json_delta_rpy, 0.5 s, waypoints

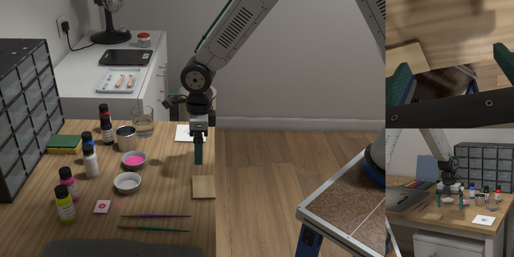R 667 250 820, 0 -1 -100, 73 -68 1, 110. Camera 66 821 1407, 62 -57 -53, -68 -74 0

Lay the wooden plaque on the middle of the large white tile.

{"arm": {"position": {"x": -74.0, "y": 51.3, "z": -26.8}, "rotation": {"roll": 0.0, "pitch": 0.1, "yaw": 1.3}}}
